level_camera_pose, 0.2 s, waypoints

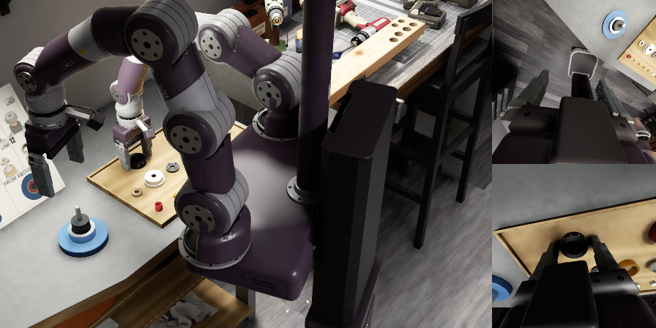R -309 1284 1562, 0 100 0, 65 0 76, 67. L -354 910 1068, 0 100 0, 36 0 93, 94. Base. Camera 1309, -1 64 77, 100 1 0
R423821641500600500565500576067 L411727517500600500536500593094 B500500500

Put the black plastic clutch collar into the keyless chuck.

R423821641500600500565500576027
